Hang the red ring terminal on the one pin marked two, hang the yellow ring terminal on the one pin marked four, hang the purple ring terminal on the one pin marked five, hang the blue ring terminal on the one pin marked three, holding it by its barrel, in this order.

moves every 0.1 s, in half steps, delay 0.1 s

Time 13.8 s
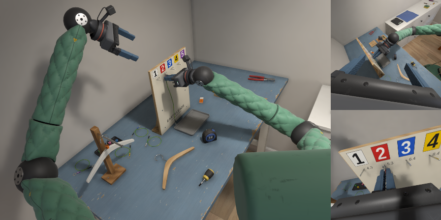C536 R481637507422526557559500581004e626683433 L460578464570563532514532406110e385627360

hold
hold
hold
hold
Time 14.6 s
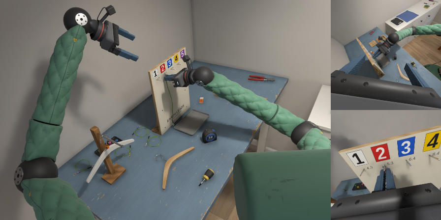C536 R481637507422526557559500581004e627683433 L460578464570563532514531406110e385627360

hold
hold
hold
hold
hold
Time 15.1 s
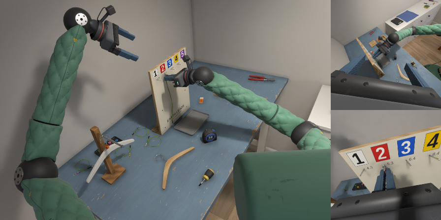C536 R481637507422526557559500581004e627683433 L460578464570563532514531406110e385627360

R499496498500500500518
hold
hold
hold
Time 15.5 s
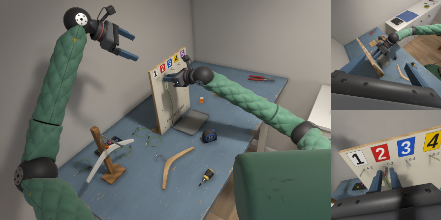C536 R481637507422526557559500581022e626682433 L460578464570563532514531406110e385627360

hold
hold
hold
R517496485500500500503
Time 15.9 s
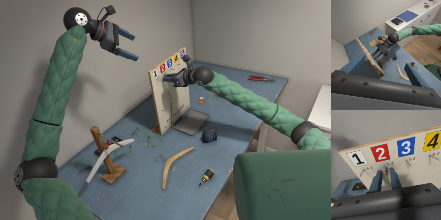C536 R481637507422526557559500581022e626682433 L460578464570563532514531406110e385627360

R532494473500500500506
R542492456504498501500
R536492441510492499503e547506484
R510500433518486499500e536508487
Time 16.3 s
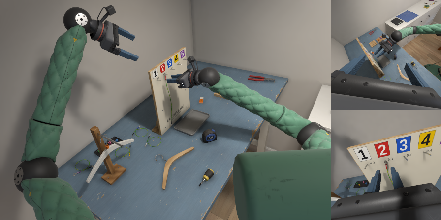C536 R487637501421525557558498581031e632683431 L460578464571563532514532406110e385627360

R479504435526480497503
R460510442530478496500
R462506450532476496503
R465506453531476494500
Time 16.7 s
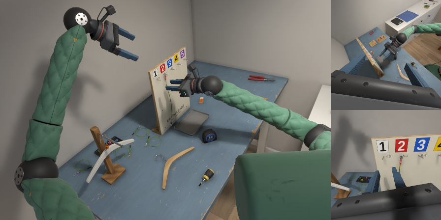C536 R484638489415517549547482587037e638685429 L460578464570563532514531406110e386627360

R468504457531478494503
R468506457531478492500
R466508457530478490500e505460513
R466508457532478488500e500452516
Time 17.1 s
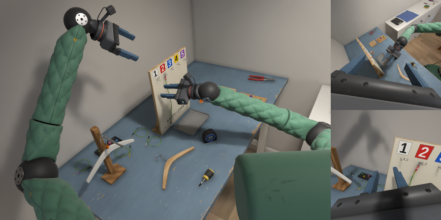C536 R476640479408512537529457586040e640680430 L460578464570563532514532406110e386627360

R464510456531478486500e492456517
R461512454531478484500e486456518
R460512457531480484500e483448521
R458514457528482482500
